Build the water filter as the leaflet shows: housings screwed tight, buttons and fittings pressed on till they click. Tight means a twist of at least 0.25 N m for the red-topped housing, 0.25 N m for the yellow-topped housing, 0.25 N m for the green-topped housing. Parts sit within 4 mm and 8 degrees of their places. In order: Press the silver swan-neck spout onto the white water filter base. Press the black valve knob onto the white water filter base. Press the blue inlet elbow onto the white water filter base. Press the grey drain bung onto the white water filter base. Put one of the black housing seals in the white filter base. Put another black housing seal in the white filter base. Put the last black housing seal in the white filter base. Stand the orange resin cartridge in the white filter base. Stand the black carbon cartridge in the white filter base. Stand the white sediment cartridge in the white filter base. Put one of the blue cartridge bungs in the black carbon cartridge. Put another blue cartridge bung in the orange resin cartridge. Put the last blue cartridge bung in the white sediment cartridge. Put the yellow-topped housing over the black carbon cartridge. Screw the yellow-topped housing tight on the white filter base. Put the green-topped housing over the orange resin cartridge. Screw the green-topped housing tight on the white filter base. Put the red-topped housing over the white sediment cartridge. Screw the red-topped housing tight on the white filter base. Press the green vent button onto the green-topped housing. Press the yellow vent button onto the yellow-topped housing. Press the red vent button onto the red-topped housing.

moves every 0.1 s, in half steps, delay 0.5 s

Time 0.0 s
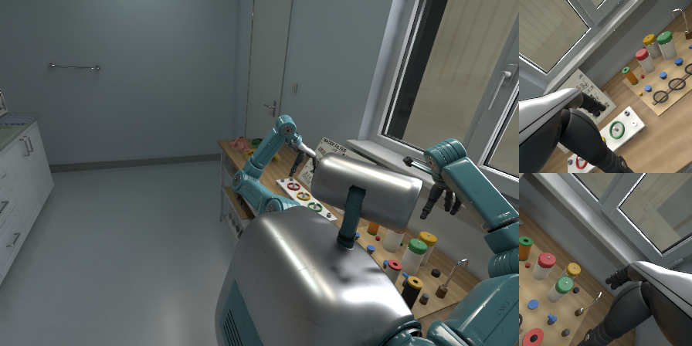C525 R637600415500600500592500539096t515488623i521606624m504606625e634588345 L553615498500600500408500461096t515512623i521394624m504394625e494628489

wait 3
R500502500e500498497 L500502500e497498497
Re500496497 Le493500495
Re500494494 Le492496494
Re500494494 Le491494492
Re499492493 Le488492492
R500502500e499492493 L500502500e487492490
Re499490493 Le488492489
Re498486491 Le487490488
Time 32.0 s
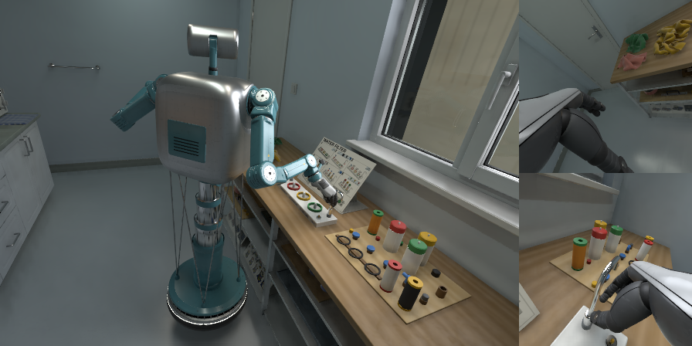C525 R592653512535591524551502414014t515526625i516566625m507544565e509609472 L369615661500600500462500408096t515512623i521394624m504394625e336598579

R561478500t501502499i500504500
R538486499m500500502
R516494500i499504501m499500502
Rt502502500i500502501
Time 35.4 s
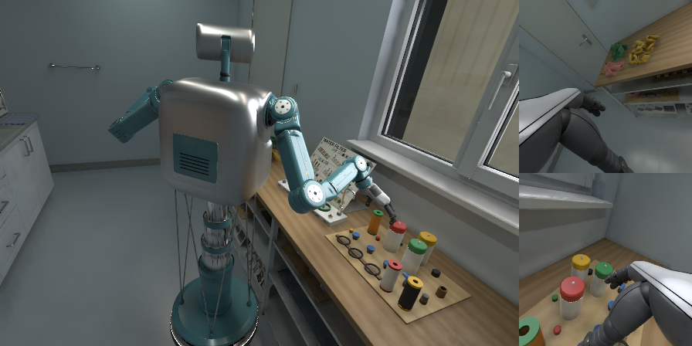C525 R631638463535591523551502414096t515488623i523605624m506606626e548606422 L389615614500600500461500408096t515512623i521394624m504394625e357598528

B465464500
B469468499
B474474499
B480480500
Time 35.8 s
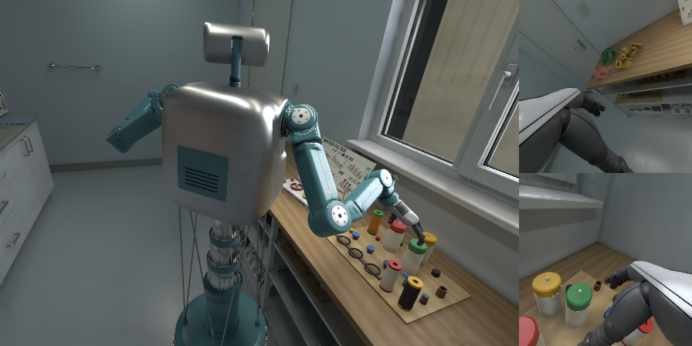C525 R642639436535591523551502414096t515488623i523605624m506606626e559606396 L400615587500600500461500408096t515512623i521394624m504394625e368598502

B486486500
B492492500
hold
hold
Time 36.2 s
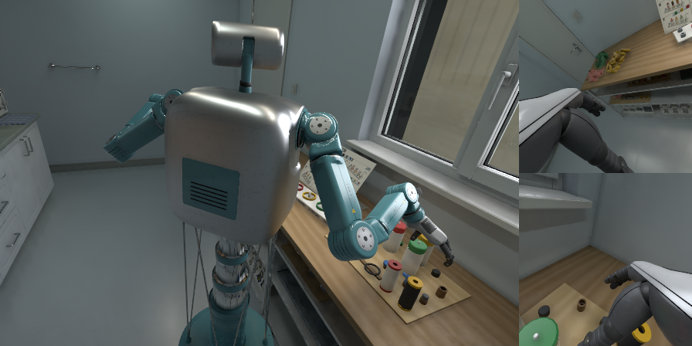C525 R651639415535591523551502414096t515488623i523605624m506606626e566606377 L409615567500600500461500408096t515512623i521394624m504394625e376598483

hold
hold
hold
hold
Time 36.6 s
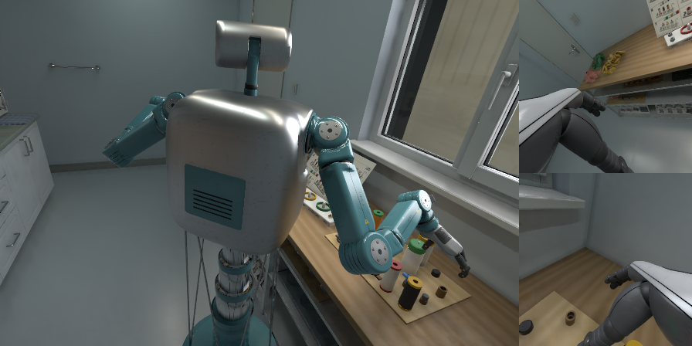C525 R653639408535591523551503414096t515488623i523605624m506606626e569606372 L412615559500600500461500408096t515512623i521394624m504394625e378598478

hold
hold
hold
hold
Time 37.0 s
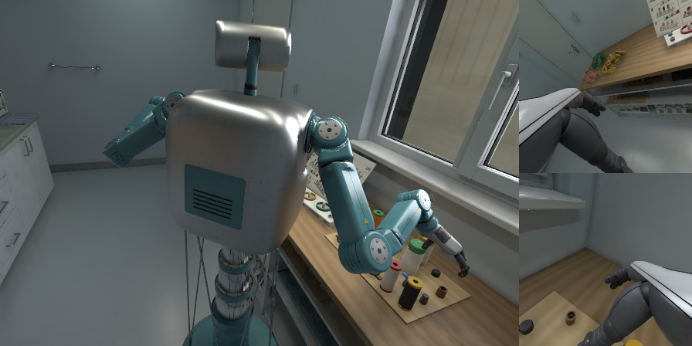C525 R653639409535591523551502414096t515488623i523605624m506606626e568606372 L411615560500600500461500408096t515512623i521394624m504394625e378598478

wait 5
R523514499497486505500t500511502i500495501m501495500
R546526498494472508500t500517502i500489501m501489500
R551530504492466509500t500516501i500488501m500489500
R544528515492464509500t500512500i500489500m500489500
R541526520491462508500t500510500i500490500m500488500e541474496
R541526520490462506500t500513500i500490500m500488500e543472498
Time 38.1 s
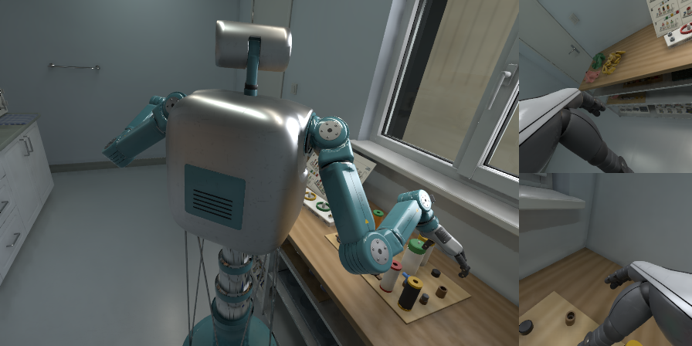C525 R654639409535591524552502415096t515488623i523605624m506606626e570606371 L411615560500600500461500408096t515512623i521394624m504394625e378598478

R540526519490464506500t500512500i500490500m500488500e542474503
R537524518490464506500t500504500i500489500m500488500
R533524520490464506500t500502500i500494500m500495500
R530522522490464503500t500502500i500495500m500495500
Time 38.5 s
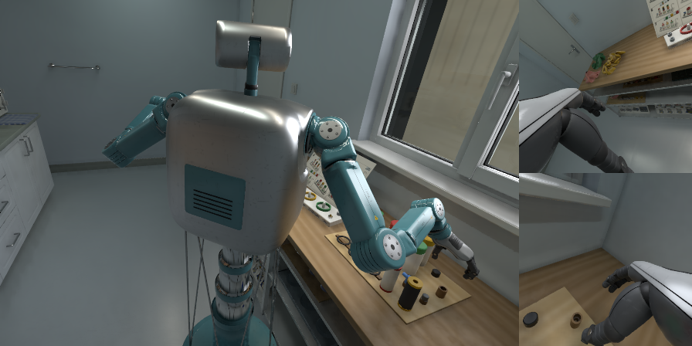C525 R663645411522594525572502430070t515507624i523590626m506592626e578601371 L411615560500600500461500408096t515512623i521394624m504394625e378598478

R523520527489464502500i500497500
R516522534489464502500t500504499i500495499m500496499
R513524536489464502500t500501500i500499500m500499500
R513526539489464502500
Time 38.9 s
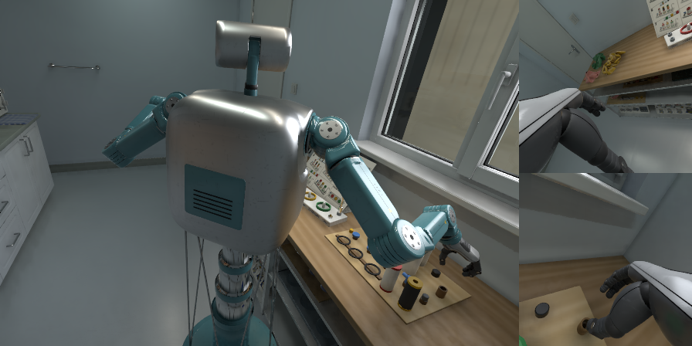C525 R671651415510597522588502452045t515517625i523577626m507577626e587595372 L411615560500600500461500408096t515512623i521394624m504394625e378598478

R514528541489464502500e539482527
R515528542489464499500e539482530
R515532542489464499500
R514536541489466499500
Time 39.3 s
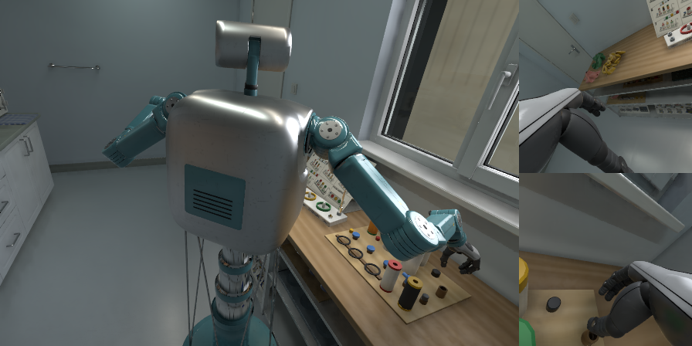C525 R675656421503599515597501477037t515521624i523572625m506573625e594592375 L411615560500600500461500408096t515512623i521394624m504394625e378598478

R510542533490472498500
R507544523495480497500
R503528510499490498500
hold
